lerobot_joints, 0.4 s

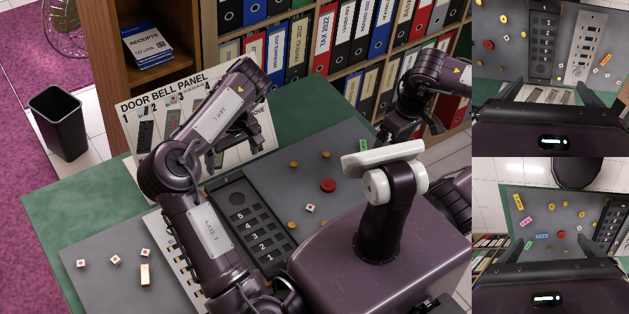R joints 11 113 -6 124 -74 25 118, 367 -379 240, 7 12 -99, -11 99 11, 110. L joints 119 5 -107 76 -84 31 158, 512 -5 282, 0 0 -100, 0 100 0, 110. Torso joints 812. Base. Camera -306 503 1441, 54 -34 -77, -54 -84 0
{"right_j1.pos": 11.3, "right_j2.pos": 112.6, "right_j3.pos": -6.2, "right_j4.pos": 123.5, "right_j5.pos": -74.3, "right_j6.pos": 25.0, "right_j7.pos": 118.3, "right_grip.pos": 100, "left_j1.pos": 119.0, "left_j2.pos": 5.5, "left_j3.pos": -107.0, "left_j4.pos": 76.4, "left_j5.pos": -83.8, "left_j6.pos": 31.1, "left_j7.pos": 158.3, "left_grip.pos": 100, "t1.pos": 811.9, "forward.pos": 0.0, "left.pos": 0.0, "turn_left.pos": 0.0}

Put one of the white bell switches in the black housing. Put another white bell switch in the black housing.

{"right_j1.pos": 27.2, "right_j2.pos": 105.3, "right_j3.pos": -24.3, "right_j4.pos": 122.3, "right_j5.pos": -73.9, "right_j6.pos": 22.4, "right_j7.pos": 103.5, "right_grip.pos": 100, "left_j1.pos": 119.0, "left_j2.pos": 5.5, "left_j3.pos": -107.0, "left_j4.pos": 76.4, "left_j5.pos": -83.8, "left_j6.pos": 31.1, "left_j7.pos": 158.2, "left_grip.pos": 100, "t1.pos": 811.9, "forward.pos": 0.0, "left.pos": 0.1, "turn_left.pos": 0.0}
